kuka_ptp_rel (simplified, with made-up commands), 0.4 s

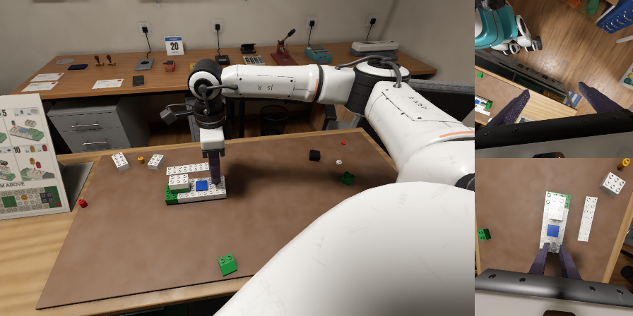R joints 80 55 -82 99 -96 90 -12, 471 -292 932, 0 0 -100, 82 -57 0, 28. L joints 2 132 25 95 137 -106 21, 332 376 1275, 0 0 -100, 0 100 0, 128. Torso joints 398. Base. Head -43 43. Camera 131 -57 1372, 54 -50 -68, -68 -73 0

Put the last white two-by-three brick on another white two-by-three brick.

R: PTP_REL {A1 1.55, A2 -0.06, A3 0.92, A4 -0.09, A5 1.22, A6 2.03, A7 -0.09}
